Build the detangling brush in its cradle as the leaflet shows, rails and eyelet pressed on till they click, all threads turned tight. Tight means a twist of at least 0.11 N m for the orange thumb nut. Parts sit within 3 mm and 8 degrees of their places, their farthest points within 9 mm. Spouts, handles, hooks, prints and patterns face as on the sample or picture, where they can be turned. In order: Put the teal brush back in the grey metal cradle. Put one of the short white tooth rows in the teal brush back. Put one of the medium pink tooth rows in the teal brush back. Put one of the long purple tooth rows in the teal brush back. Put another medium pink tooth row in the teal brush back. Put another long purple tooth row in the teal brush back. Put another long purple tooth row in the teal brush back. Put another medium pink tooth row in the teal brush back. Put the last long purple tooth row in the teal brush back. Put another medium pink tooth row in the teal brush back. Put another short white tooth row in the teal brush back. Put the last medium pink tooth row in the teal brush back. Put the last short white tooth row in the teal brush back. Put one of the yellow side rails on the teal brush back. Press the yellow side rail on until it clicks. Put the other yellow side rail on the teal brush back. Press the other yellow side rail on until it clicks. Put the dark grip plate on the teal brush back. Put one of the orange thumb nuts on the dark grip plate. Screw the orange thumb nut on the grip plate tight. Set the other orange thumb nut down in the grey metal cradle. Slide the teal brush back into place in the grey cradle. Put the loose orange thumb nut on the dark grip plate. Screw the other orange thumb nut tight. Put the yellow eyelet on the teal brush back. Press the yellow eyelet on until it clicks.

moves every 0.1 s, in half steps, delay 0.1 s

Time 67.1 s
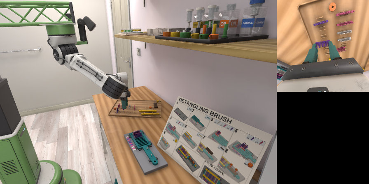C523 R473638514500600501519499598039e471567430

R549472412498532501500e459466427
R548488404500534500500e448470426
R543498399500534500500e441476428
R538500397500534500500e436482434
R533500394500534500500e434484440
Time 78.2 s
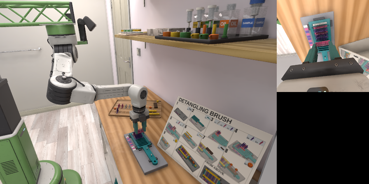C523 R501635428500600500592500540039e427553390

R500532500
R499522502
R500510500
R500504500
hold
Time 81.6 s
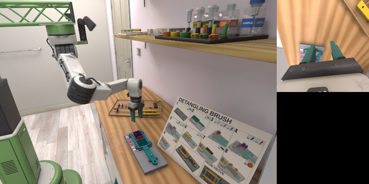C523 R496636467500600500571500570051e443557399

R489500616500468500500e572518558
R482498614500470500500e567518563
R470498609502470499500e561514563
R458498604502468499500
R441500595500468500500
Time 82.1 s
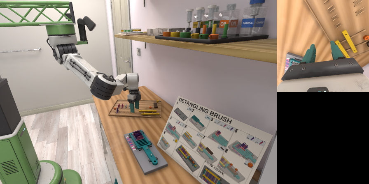C523 R489636499500600500546500589051e464562418

R426500587500468500500
R413500572500468500500e528522552
R407500557500470500500e524516545
R412502541501474502500
R423508529501478502500
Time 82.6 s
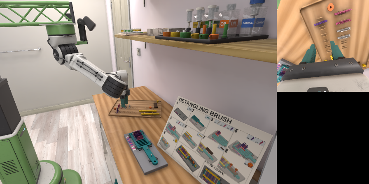C523 R467636516500600500520500598051e472567431

R443520519500484500500
R461530510500488500500
R478528504
R492520500
R500510500
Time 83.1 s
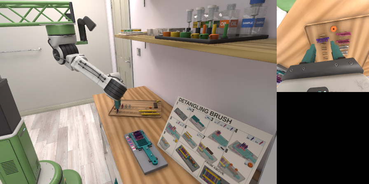C523 R458642519500600500511500599051e471572435

R500504500
hold
R500500500
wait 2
R500504500
R500512500
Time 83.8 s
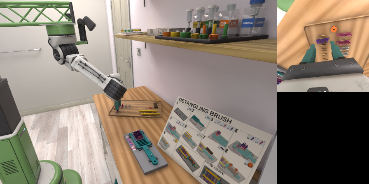C523 R458643519500600500511500599051e471573435

R498522501
R498528501
R500524500e498506501
R500516500
hold
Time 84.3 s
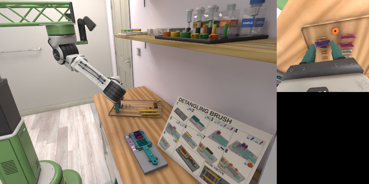C523 R458649519500600500511500599051e470575436

R500502500
hold
R500500500502500499485
hold
R499500498500500500500
hold
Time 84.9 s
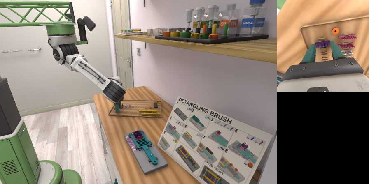C523 R458649519500600500511500599049e470575435

hold
R500498500500500500494
hold
hold
R498492501
R498478501
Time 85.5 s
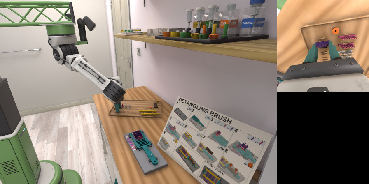C523 R458649519500600500511500599039e470575435

R508460500500502500500
R521442500500504500500
R544436495500510500500e516460489
R573444493500518500500e514458485
R595464484500524500500e507464481
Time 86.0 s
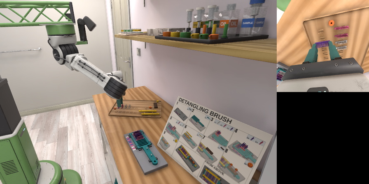C523 R467635518500600500518500598039e473567433

R606484477500526500500e501474481
R605496466500528500500e495478476
R601500455500528500500
R592500437499528498500
R576500421499528498500
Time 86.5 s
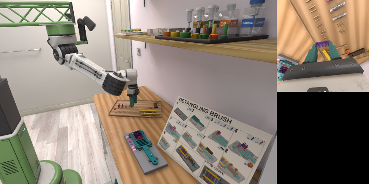C523 R494634508500600500542500591039e471562426

R558498407500528500500e462486444
R538498397500528500500e454484437
R522498391499528498500e444486433
R506500388500526500500e434490432
R496500389500526500500e429490436
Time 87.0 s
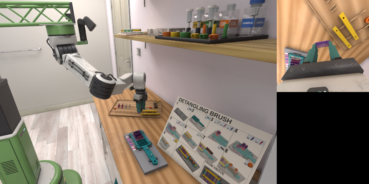C523 R503633481500600500563500577039e458559410

R488500389498528501500e425490439
R483500388498528501500e423490444
R483500388500528500500e422486448
R488500389500528500500
R489500388500528500500
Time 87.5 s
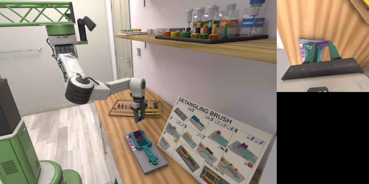C523 R500634452500600500581500559039e437556395

R495498393500526500500
R503498399498524501500e454484478
R510502416498520501500e473486487
R514510435500516500500e486496494
R513520459500510500500
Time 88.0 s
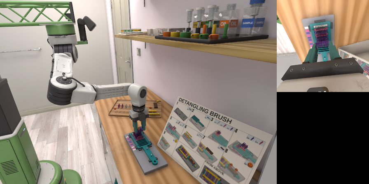C523 R501634428500600500591500542039e427554390

R508532479500506500500
R503534491
R501528498
R500514500
hold
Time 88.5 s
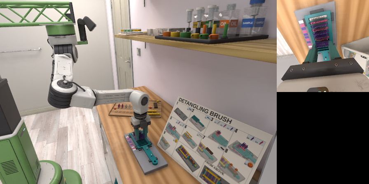C523 R502641425500600500592500539039e427557391

hold
hold
R500500500
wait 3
R500502500
R500506500500502500500
R500512500
R500516500
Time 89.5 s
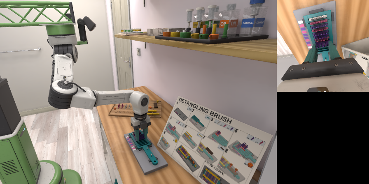C523 R502642425500600500592500539039e427559392

R500514500
R501510502
hold
R500502500
hold
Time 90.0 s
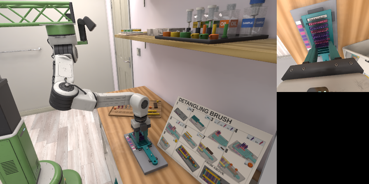C523 R502645425500600500592500539039e427560392

hold
R500500500500500500510
R500500500500500500508
hold
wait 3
R500492500
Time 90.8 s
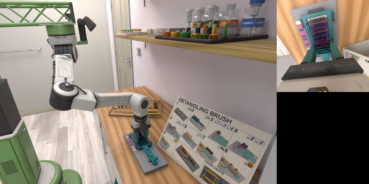C523 R502645425500600500592500539047e427560392

R498478501
R496464507500498500500e500476492
R494456521500494500500e502470491
R486462544498488501500
R476478574500482500500
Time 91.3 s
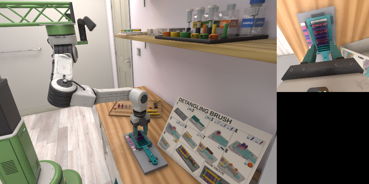C523 R501637430500600500591500542047e427555391

R470492595500476500504
R468500602500474500500e529510514
R467502606500472500500e539510518
R466500608500472500500e544514522
R466498608500472500500e548518527
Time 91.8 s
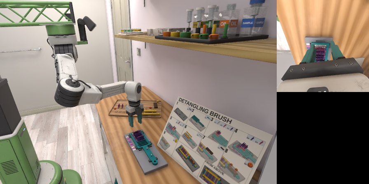C523 R492636456500600500578500562051e435558395

R466498608501472502500e554520534
R465500607501472502500e556524540
R466500608502472499500e560524547
R466500608502472499500e561524551
R467500606500472500500e566524561
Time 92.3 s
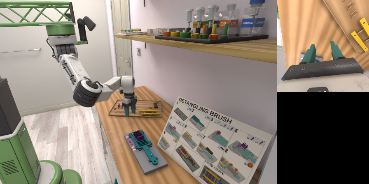C523 R483636484500600500560500580051e450564406

R467500606500474500500e567526570
R466500608500474500500e567524578
R466500608500472500500e565524585
R467498606500472500500e561522590
R467500606500472500500e556522596
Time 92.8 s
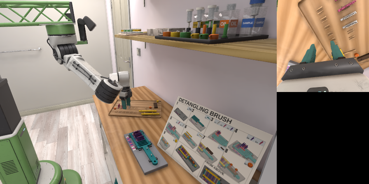C523 R474636512500600499538500592051e467570427

R467500604500474500500e551518600
R469504597502476501500e539516595
R474508581502478501500
R480520560500484500500
R487532541500490500500
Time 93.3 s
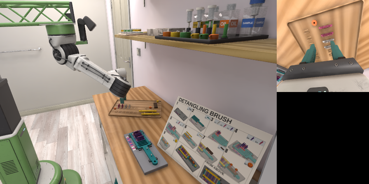C523 R467638535500600500519501598051e476575450

R492534523502494499500
R497528509
R501516502
hold
hold
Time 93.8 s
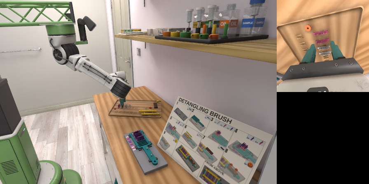C523 R466644538500600500516500599051e475578453

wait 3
R500510500
R499520498500498500500
R499524498
R499520498
R500512500
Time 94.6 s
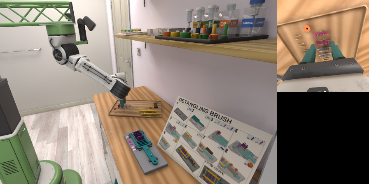C523 R466648538500600500515500599051e474580453

hold
hold
R500500500500500500485
hold
hold
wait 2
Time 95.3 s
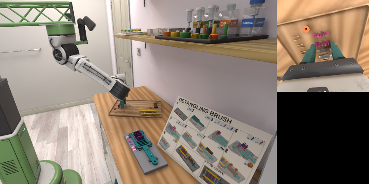C523 R466649538500600500515500599042e474580453

hold
R498496501500500500494e507492504
R498484501e509488503
R501470498
R504450486500502500500
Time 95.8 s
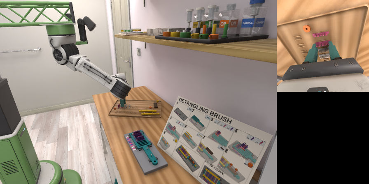C523 R466646538500600500515500599039e475578453

R509436468500508500500
R518438440498516501500
R527454415498522501500e483466415
R532476398500524500500e466470400
R533490394500526500500e452476395
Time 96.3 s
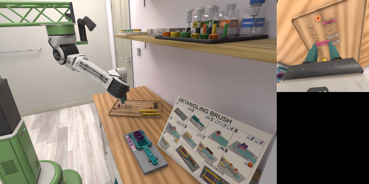C523 R471634521500600500529500596039e472571435

R532498392498528501500e443480400
R534500392498528501500e439478408
R534502392500528500500e434476413
R534500392500528500500
R534498392500528500500
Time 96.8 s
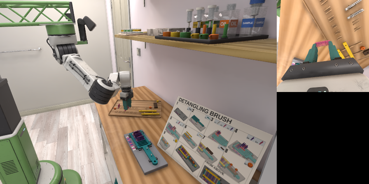C523 R480634493500600500552500585039e456565411

R534500392500528500500
R534500392498528499500e435474444
R534500392498526501500e442472453
R534498392500526500500e444472458
R534498392500528500500
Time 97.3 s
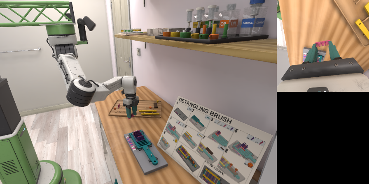C523 R490634464500600500572500570039e439559397

R534498392498528499500
R534500392500528500500
R532500392500528500500e466486483
R533500396500526500500e473482485
R529500410499522498500e480486489
